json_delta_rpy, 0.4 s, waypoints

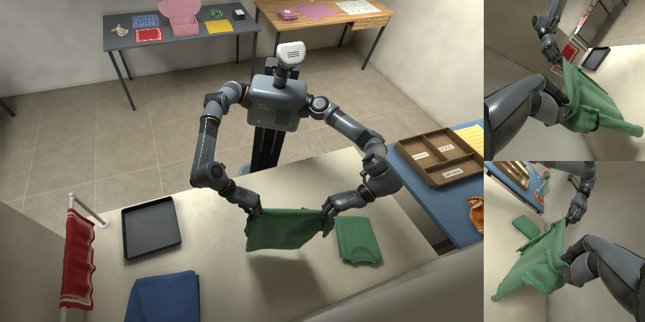R 717 -22 449, 24 21 -95, -4 98 21, 0, tips 18 47 120, 25 62 125, 6 59 124, -13 54 121. L 667 260 449, 31 -12 -94, -28 94 -21, 0, tips 16 -46 120, 25 -60 125, 6 -59 125, -13 -53 121. Base. Camera 1076 -12 1252, -58 -9 -81, -20 98 4

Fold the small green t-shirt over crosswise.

{"right": {"position": {"x": 0.3, "y": 0.1, "z": -1.0}, "rotation": {"roll": 0.0, "pitch": 0.0, "yaw": 0.1}, "thumb": {"thumb_x": 4.3, "thumb_y": 26.5, "thumb_z": -16.0}, "index": {"index_x": -2.0, "index_y": -23.5, "index_z": -10.2}, "middle": {"middle_x": 0.0, "middle_y": -11.5, "middle_z": -5.5}, "ring": {"ring_x": -0.1, "ring_y": -0.1, "ring_z": 0.0}}, "left": {"position": {"x": -0.5, "y": 0.6, "z": -0.2}, "thumb": {"thumb_x": 6.2, "thumb_y": -27.7, "thumb_z": -16.0}, "index": {"index_x": -2.0, "index_y": 23.9, "index_z": -11.0}, "middle": {"middle_x": 0.0, "middle_y": 11.3, "middle_z": -5.4}, "ring": {"ring_x": -0.1, "ring_y": -0.3, "ring_z": 0.0}}}
